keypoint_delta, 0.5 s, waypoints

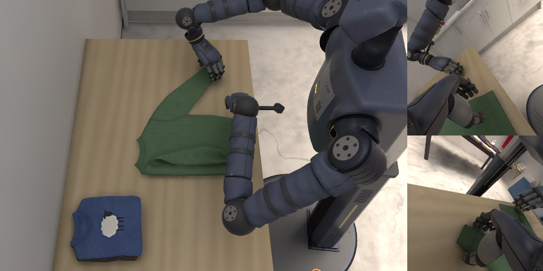R 80 1307 1132, 0 100 0, 79 -1 -61, 65, tips 15 7 124, 21 86 126, 4 87 125, -13 87 121, -27 89 109. L 175 1249 879, 0 100 1, 3 1 -100, 42, tips 15 -18 124, 21 -75 125, 4 -75 125, -13 -76 122, -28 -78 109. Base. Camera 1327, 4 84 54, 100 -4 0

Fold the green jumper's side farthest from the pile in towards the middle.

R501504499499499501499500502t500500500i500500500m500500500r500500500l500500500 L501500502499500496499500505t500500500i500500500m500500500r500500500l500500500 B500500500
